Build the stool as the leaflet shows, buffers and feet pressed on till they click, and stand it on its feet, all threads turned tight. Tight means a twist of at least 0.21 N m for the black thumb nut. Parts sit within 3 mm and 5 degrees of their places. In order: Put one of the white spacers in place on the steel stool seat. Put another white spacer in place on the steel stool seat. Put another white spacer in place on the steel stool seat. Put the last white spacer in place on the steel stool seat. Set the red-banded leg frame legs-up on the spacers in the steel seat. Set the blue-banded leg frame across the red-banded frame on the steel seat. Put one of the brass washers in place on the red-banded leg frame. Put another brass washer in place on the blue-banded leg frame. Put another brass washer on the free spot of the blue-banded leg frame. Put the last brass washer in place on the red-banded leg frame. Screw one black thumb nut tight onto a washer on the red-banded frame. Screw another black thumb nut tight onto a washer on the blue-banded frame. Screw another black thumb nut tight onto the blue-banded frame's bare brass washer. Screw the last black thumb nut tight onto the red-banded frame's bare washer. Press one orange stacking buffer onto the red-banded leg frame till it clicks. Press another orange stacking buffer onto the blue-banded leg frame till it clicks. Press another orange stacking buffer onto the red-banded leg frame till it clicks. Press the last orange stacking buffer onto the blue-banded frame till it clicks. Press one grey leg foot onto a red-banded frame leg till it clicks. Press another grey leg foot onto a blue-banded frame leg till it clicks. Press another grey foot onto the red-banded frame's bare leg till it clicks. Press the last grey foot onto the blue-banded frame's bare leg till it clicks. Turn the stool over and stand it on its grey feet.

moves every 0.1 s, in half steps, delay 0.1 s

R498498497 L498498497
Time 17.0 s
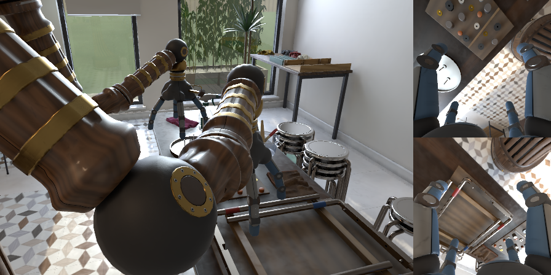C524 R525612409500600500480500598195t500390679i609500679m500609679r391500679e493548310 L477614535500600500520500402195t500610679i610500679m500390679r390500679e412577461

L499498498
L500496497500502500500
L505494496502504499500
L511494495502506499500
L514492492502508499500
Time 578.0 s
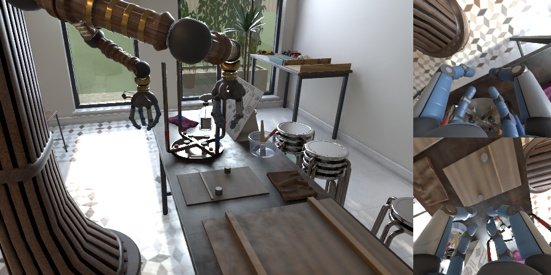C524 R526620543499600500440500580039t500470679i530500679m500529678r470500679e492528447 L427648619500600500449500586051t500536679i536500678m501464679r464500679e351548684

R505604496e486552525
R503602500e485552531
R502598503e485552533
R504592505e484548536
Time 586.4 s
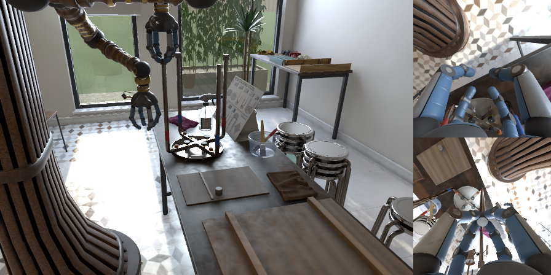C524 R459557579500600500441500581021t500481678i521500678m500521679r480500678e499494483 L427648619500600500449500586051t500536679i536500678m501464679r464500679e351548684

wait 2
R498504497t500521487i471501481m500470481r529499482
R498512497t500525484i466501477m500465477r533499478
R498516497i465501476m500464476r534499477
R498514497i465500476
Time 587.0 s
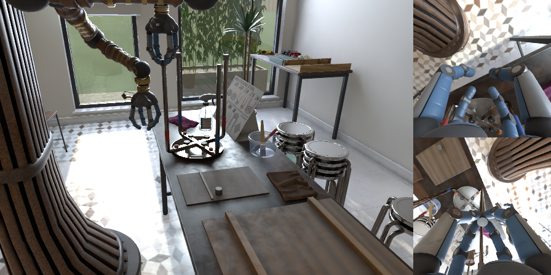C524 R459559579500600500441500581020t500481678i520500678m500521679r480500678e499495483 L427648619500600500449500586051t500536679i536500678m501464679r464500679e351548684

R498514497m501464475
R499518496
R499524496r536500475
R499530496
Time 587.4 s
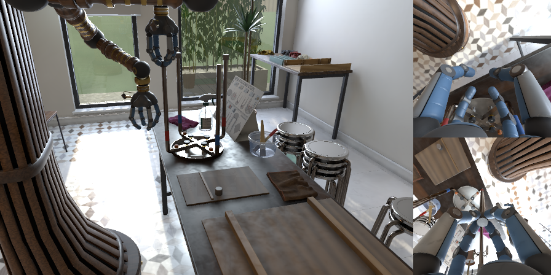C524 R459560579500600500441500581020t500481678i520500678m500521678r481500678e499496482 L427647618500600500449500586051t500536679i536500678m501464679r464500679e351548684

R499530496
R499528496
R499520496
R499514496
R498506494
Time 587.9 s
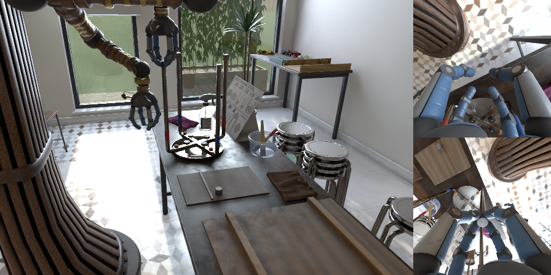C524 R459560579500600500441500581020t500481678i520500678m500521678r481500678e499497482 L427648618500600500449500586051t500536679i536500678m501464679r464500679e352548684

R496500495
hold
hold
R496500495t500519489i473500483m500472483r528500483
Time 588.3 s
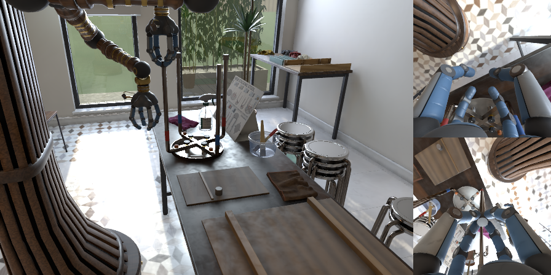C524 R459560579500600500441500581020t500481678i520500678m500521678r481500678e499497483 L427648619500600500449500586051t500536679i536500678m501464679r464500679e351548684

Rt500507497i490500495m500490495r510500495
Rt500499500i501500500m501500500r500500499
R499498496i501500500m500501500r499500500
R499478496t500498499i501500499m500501499r499500499e500482503
R500454493t500498499i502500499m500501499r499500499e501470502
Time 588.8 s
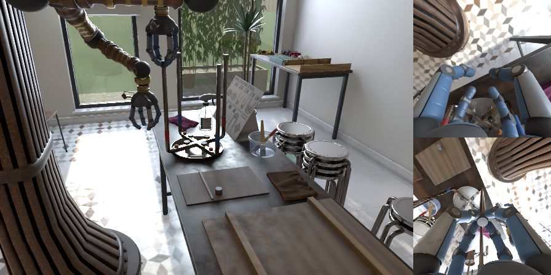C524 R459558578500600500441500581026t500479678i523500678m500524679r477501679e499495482 L427648619500600500449500586051t500536679i536500678m501464679r464500679e351548684

R509434481t500494500i505500500m500504499r495500499e501462484
R522432462500504500500t500493501i506500501m500506500r493500501
R542448438500508500500i505500501
R556466420500510500500
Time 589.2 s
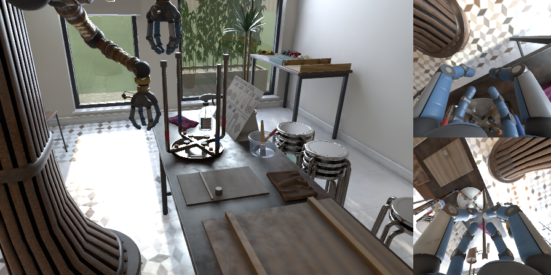C524 R463546573500600500443500582036t500472679i527500678m500528678r473501678e500489478 L427648619500600500449500586051t500536679i536500678m501464679r464500679e351548683

R563480413498510501500t500499500r498499500e498498405
R565486412498510501500t500499500i501500500e493498404
R562492411500510500500e487500406
R560496412499508498500e483506408
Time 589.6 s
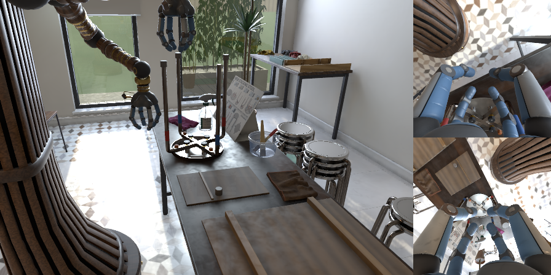C524 R479542552499600501450499587039t500471679i529500679m500529678r471500679e498488450 L427648618500600500449500586051t500536679i536500678m501464679r464500679e351548683

R561506414499506498500e480512411
R561520414e476522416
R559534418500498500500e474530420
R556548423499494498500e473536428
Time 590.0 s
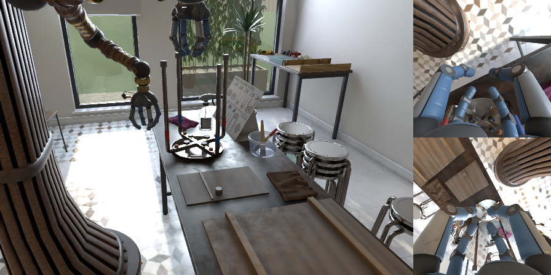C524 R494546533499600501452499587039t500470679i530500679m500529678r470500679e493493430 L427648619500600500449500586051t500536679i536500678m501464679r464500679e351548684

R547562429499488498500e473540438
R543574437499484498500e473546445
R537584446499482498500e476546460
R531590453499480498500e477548465
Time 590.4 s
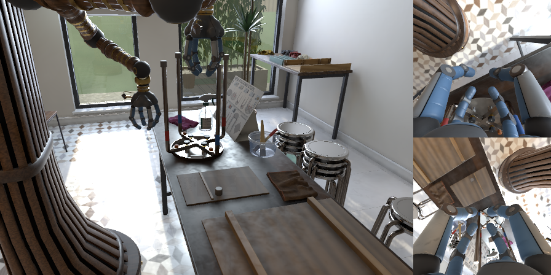C524 R503560521499600500443499582039t500470679i530500679m500529678r470500679e488500419 L427648618500600500449500586051t500536679i536500678m501464679r464500679e351547683

R528592460499478498500e478548469
R524596465499478498500e480550480
R519598469499478498500e482548486
R518600470500478497500e481542484
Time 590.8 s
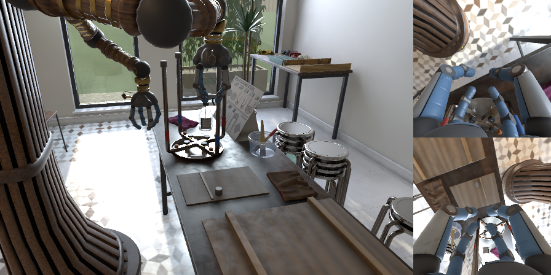C524 R510581512499600499430500572039t500470679i530500679m500529678r470500679e483511412 L427647618500600500449500586051t500536679i536500678m501464679r464500679e351548684

R516602474502480499500
R514602478502482499500
R513602481500484497500
R512602482500486497500e489542505
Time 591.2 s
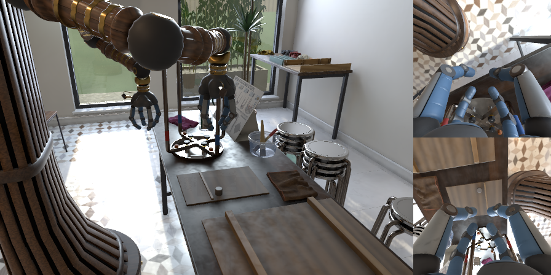C524 R514605507499600500420499560039t500470679i530500679m500529678r470500679e479521409 L427647618500600500449500586051t500536679i536500678m501464679r464500679e351548684

R508604484499488498500e490540507
R508604487500490497500e489546513
R506604491502492499500e489550515
R504602492502494499500e490550520
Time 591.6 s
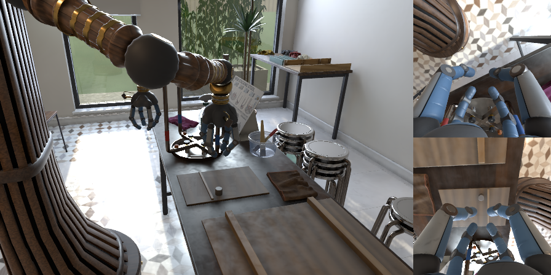C524 R516629503499600500415500552039t500470679i530500679m500529678r470500679e476531411 L427647618500600500449500586051t500536679i536500678m501464679r464500679e351548684

R503600493500496497500e491548521
R501596494500496497500
R499576498
R499552498
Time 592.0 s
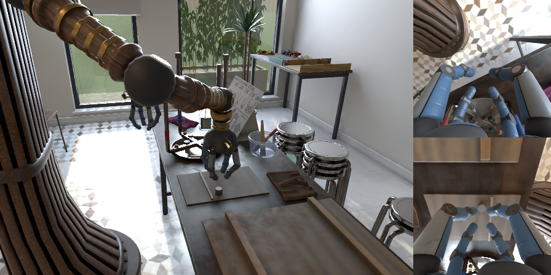C524 R517651502499600500413499549039t500470679i530500679m500529678r470500679e473542415 L427648618500600500449500586051t500536679i536500678m501464679r464500679e351548684

R499526498
hold
R497498500
hold
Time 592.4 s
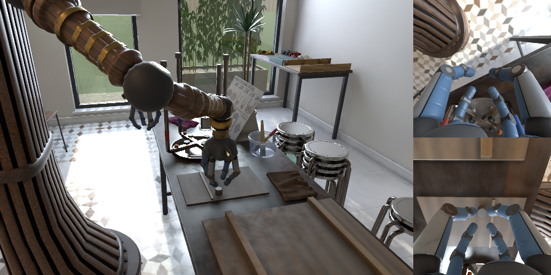C524 R517656502500600500413500549039t500470679i530500679m500529678r470500679e472546417 L427647618500600500449500586051t500536679i536500678m501464679r464500679e351548684

hold
Re519478509
R500498500e531458512
Re533456515
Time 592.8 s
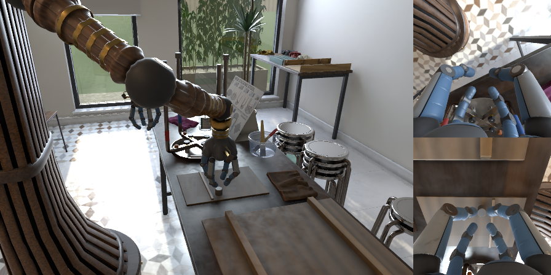C524 R517656502500600500413500549039t500470679i530500679m500529678r470500679e473544417 L427647618500600500449500586051t500536679i536500678m501464679r464500679e351548684

Re532458517
Re526462516
hold
hold
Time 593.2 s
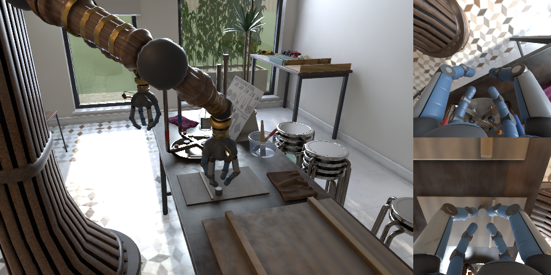C524 R517656502500600500413500549039t500470679i530500679m500529678r470500679e480534419 L427647618500600500449500586051t500536679i536500678m501464679r464500679e351548684

hold
hold
R499518498
R499534498
R497538500
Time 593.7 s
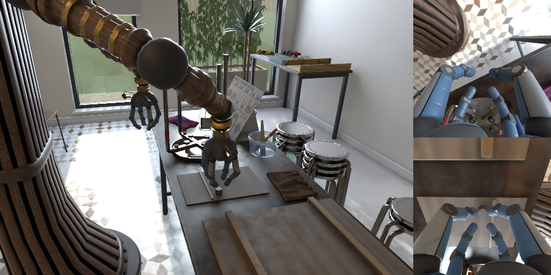C524 R517658502500600500413500549039t500470679i530500679m500529678r470500679e480535420 L427647618500600500449500586051t500536679i536500678m501464679r464500679e351548683

R499534498
R499526498
R499516498
hold
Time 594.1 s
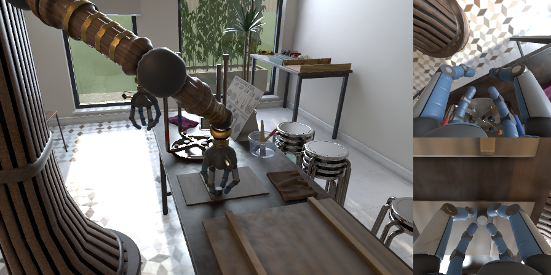C524 R517666502500600500413500549039t500470679i530500679m500529678r470500679e479540423 L427648618500600500449500586051t500536679i536500678m501464679r464500679e351548683

hold
R499498498
hold
Rt500503500i498500500m500498500r502500500
Rt500508500i492500500m500493500r508500500
Rt500511500i488500500m500489500r511500500
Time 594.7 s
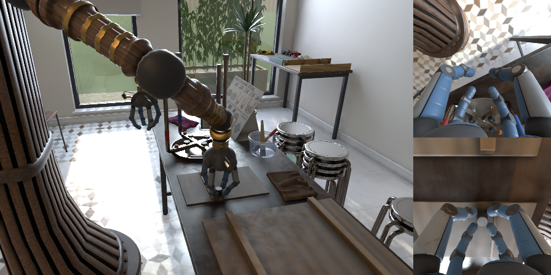C524 R517667502500600500413500549037t500472679i529500679m500528678r471500679e478540423 L427648618500600500449500586051t500536679i536500678m501464679r464500679e351548683

Rt500503498i496500498m500496498r504500498
Rt500508496i488500494m500488494r512500494
Rt500514492i480500488m500479488r520500488
Rt500517491i476500487m500476487r524500487
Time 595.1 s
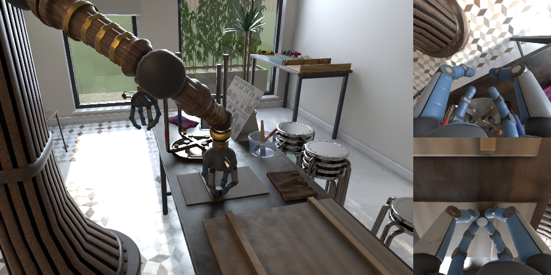C524 R517667502500600500413500549024t500479678i521500678m500522677r478500677e479540423 L427648618500600500449500586051t500536679i536500678m501464679r464500679e351548683

hold
Ri478500487
hold
R499488498e508490504
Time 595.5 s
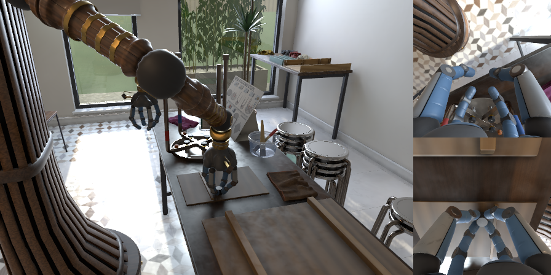C524 R517667502500600500413500549021t500480677i520500677m500521677r480499677e478540423 L427648618500600500449500586051t500536679i536500678m501464679r464500679e351548683

R499476498
R497462500
R498450501
R501428504
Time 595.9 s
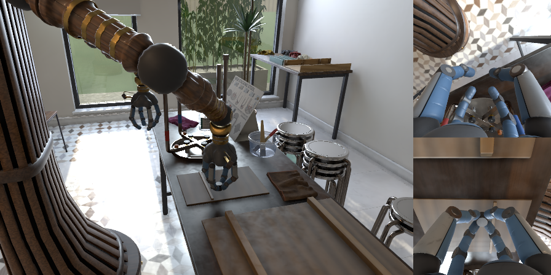C524 R517660502500600500413500549021t500480677i520500677m500521677r480499677e479537421 L427648618500600500449500586051t500536679i536500678m501464679r464500679e351548683

R500410510
R499400516e519444496
R498396518e520438498
R498394521
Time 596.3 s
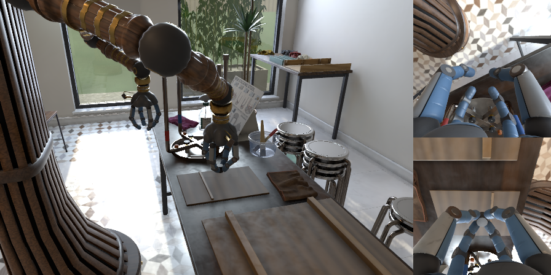C524 R517640505501600500413500549021t500480677i520500677m500521677r480499677e482526418 L427647618500600500449500586051t500536679i536500678m501464679r464500679e351548684

R498396521
R498396521
R499396523e517442510
R498396524e518438514
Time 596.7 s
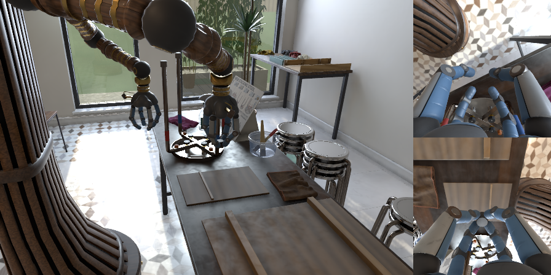C524 R517614510501600500413501549021t500480677i520500677m500521677r480499677e485510416 L427648618500600500449500586051t500536679i536500678m501464679r464500679e351548684

R499396526
R499398526
R499398526
R499398526e514444522
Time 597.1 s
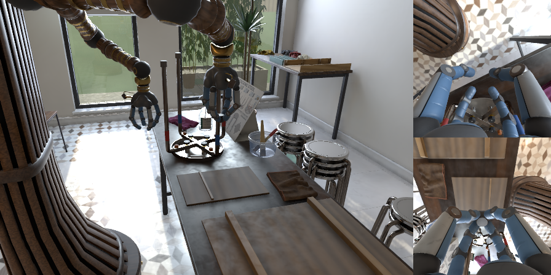C524 R517591516501600500413500549021t500480677i520500677m500521677r480499677e488498418 L427648618500600500449500586051t500536679i536500678m501464679r464500679e351548684

R498398528e512442523
R498398531e511450526
R498400531e510448527
R500400534
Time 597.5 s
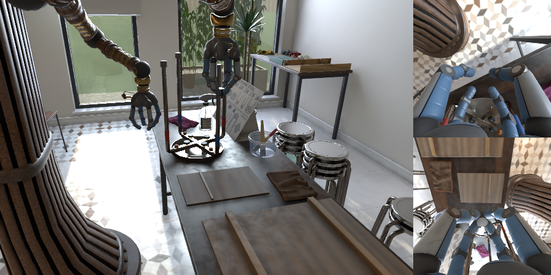C524 R517571522500600500413500549021t500480677i520500677m500521677r480499677e489488422 L427647618500600500449500586051t500536679i536500678m501464679r464500679e351548684

R499402540
R498406546e513454549
R499410553e514452557
R498418563e515460566
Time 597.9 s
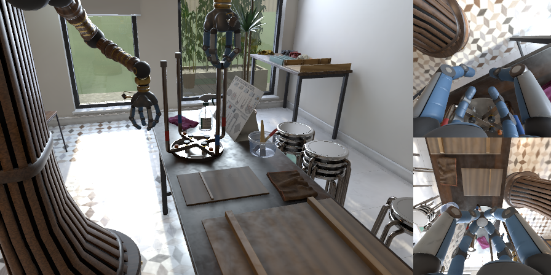C524 R517550532500600500413500549021t500480677i520500677m500521677r480499677e491476429 L427648618500600500449500586051t500536679i536500678m501464679r464500679e351548683

R498432576e518470576
R499460587e521484591
R500488596e521498598
R498510597e520514599
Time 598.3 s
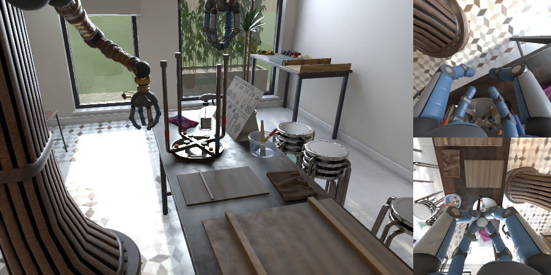C524 R517538550500600500413500549021t500480677i520500677m500521677r480499677e495469446 L427648619500600500449500586051t500536679i536500678m501464679r464500679e351548683

R497522588e514518588
R496532560
R498532531
R499520508
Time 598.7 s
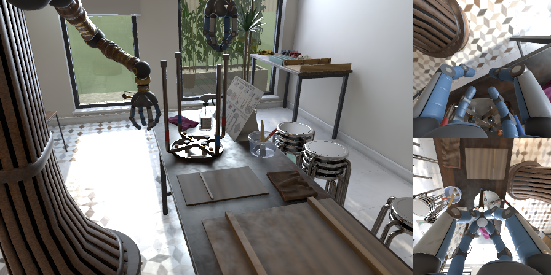C524 R517543568499600499413500549021t500480677i520500677m500521677r480499677e498472464 L427648619500600500449500586051t500536679i536500678m501464679r464500679e351548684

R499506498
hold
hold
R498514497
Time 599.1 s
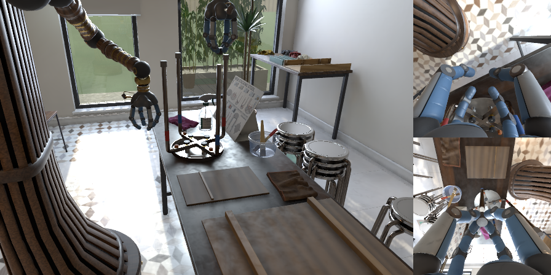C524 R517545569500600500413500549021t500480677i520500677m500521677r480499677e498473466 L427647618500600500449500586051t500536679i536500678m501464679r464500679e351548683

R499530496
R499536496e504518505
R498534494
R498528494
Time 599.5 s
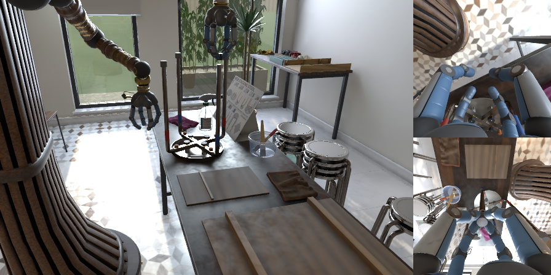C524 R517553569500600500413500549021t500480677i520500677m500521677r480499677e499477465 L427648619500600500449500586051t500536679i536500678m501464679r464500679e351548683

R498520497
R498514497
R498512497
R498506497
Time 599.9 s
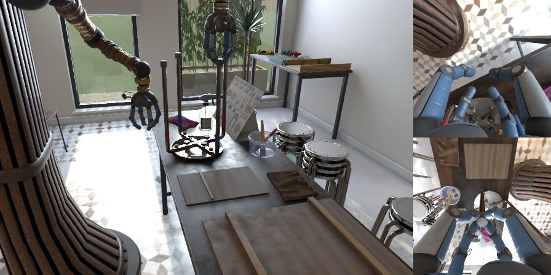C524 R517557569500600500413500549021t500480677i520500677m500521677r480499677e499480465 L427648619500600500449500586051t500536679i536500678m501464679r464500679e351548683

hold
hold
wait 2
R498506497t500521487i471499481m501469480r530501480
R498512497t500523486i469499479m501468478r532501478
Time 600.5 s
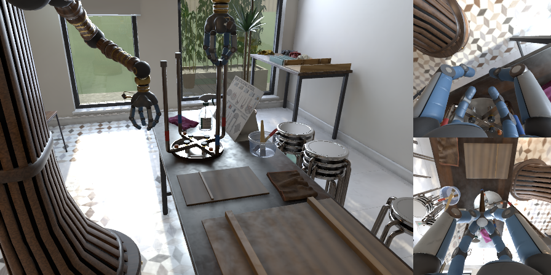C524 R517558569500600500413500549021t500480677i520499677m500520677r480499677e499480465 L427648619500600500449500586051t500536679i536500678m501464679r464500679e351548683

R498516497m501467478
R499514496i469500479
R499514496e500502507
R498518497e501508509
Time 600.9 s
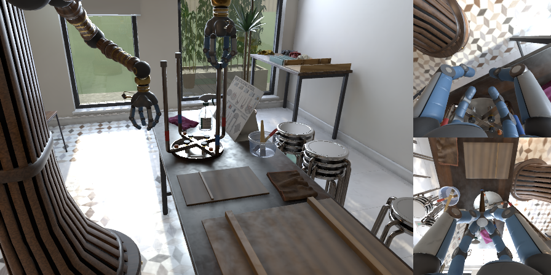C524 R517560568500600500413500549020t500481677i520499677m500520677r480500677e499481465 L427648619500600500449500586051t500536679i536500678m501464679r464500679e351548684

R498524497e502516506
R499528496i468501478
R499528496
hold
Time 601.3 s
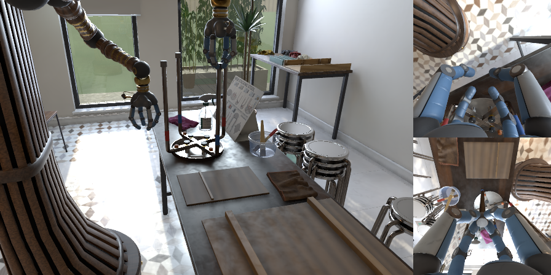C524 R517561569501600500413500549020t500481677i520499677m500520677r480500676e499482466 L427648618500600500449500586051t500536679i536500678m501464679r464500679e351548683

R499520496
R498512497
R498504497
R498500494
R498500494
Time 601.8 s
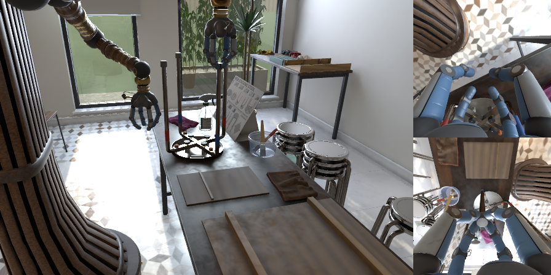C524 R517561569500600500413500549020t500481677i520499677m500520677r480500677e499482466 L427648619500600500449500586051t500536679i536500678m501464679r464500679e351548683

hold
hold
hold
R498498494t500512493i483500490m500482490r517500490 L499498498499496498500t500502500i502500500m499498500r498500500
Rt500501500i499500500m500499500r501500500 L499498498496494498500
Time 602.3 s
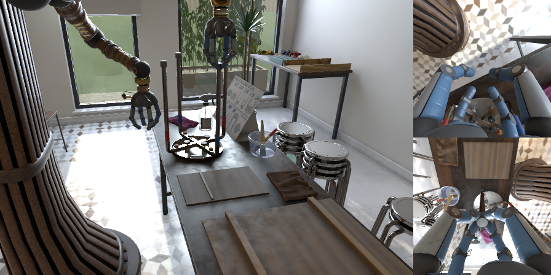C524 R517561569500600500413500549020t500481677i520500677m500520677r480500677e499482465 L427648619500600500449500586051t500536679i536500678m501464679r464500679e351548684

Rt500499500i501500500m500501500r499500500 L498496497494492499500
R499496496t500499500i501500500m500501500 L499496498494488499500m500499500
R498478497t500498499i502500499m500501499r499500499 L499496498493486497500
R498456494500502500500t500498499i502500499m501501499r499500499 L497496500492486499500
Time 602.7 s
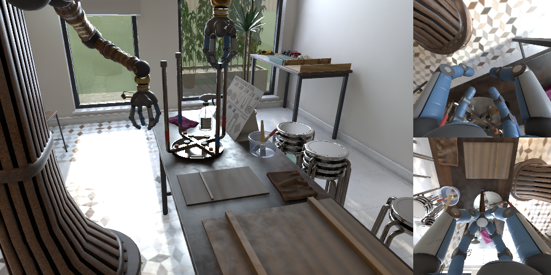C524 R517560568500600500413500549025t500479678i522500678m499523678r477500678e499481465 L427647618501600496443504582055t500537679i538500678m500463679r463500679e347548683

R499442474503510500500t500490500i510500500m501508500r491500500e495468479 L497496500490484500500
R499444454507518503500t500486501i514500501m500514501r486500501 L499496498489482498500
R502462427514532505500t500488501i512500502 L499496498489480498500
R503484409517544510500m500507501r493500501e482512382 L499496498490480500500
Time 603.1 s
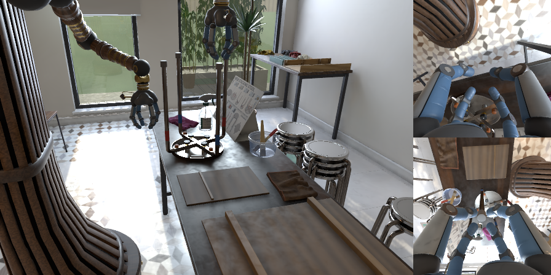C524 R517549564500600502417498556042t500469678i530500677m500530678r470500677e498476459 L427647619503599489433511574055t500537679i538500678m500462679r463500679e341550681

R505500408519550513500i503500501r497500501e477520386 L498494497488482501500
R504508416519550513500e472534389 L499494498488482501500
R501516426519550516500i501500500e468538397 L498496501488480501500
R500522431517550517500 L498496501487482499500
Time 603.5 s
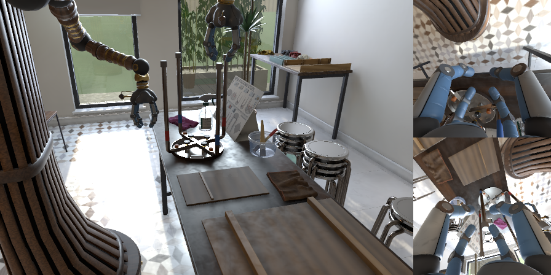C524 R518548545496598518443483580055t500463678i537500679m500537679r463500679e493479432 L427646618505598481423516562055t500537679i538500678m500462679r463500679e334551679

R501526433517548520500 L498496501488482501500
R500528436516548523500 L497496500487482502500
R502532437515548524500e459550429 L499496498487482502500e491492501
R503536439515546524500e456548436 L500496500488482504500e504476516
